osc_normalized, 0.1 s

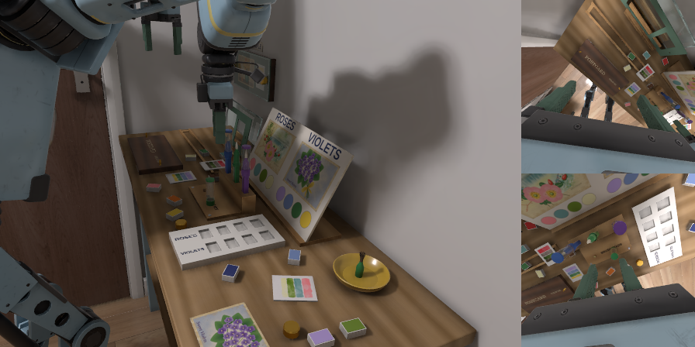R 334 -336 177, 1 0 -100, -69 -73 -1, 40. L 498 14 321, 0 0 -100, 0 -100 0, 110. Base. Camera -281 -859 443, 76 50 -41, 57 -82 4

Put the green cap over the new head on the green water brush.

[-0.038, 0.008, -0.094, 0.001, 0.005, 0.089, 0.27, 0.000, 0.000, 0.000, 0.000, 0.000, 0.000, -1.00, 0.000, 0.000, 0.000]
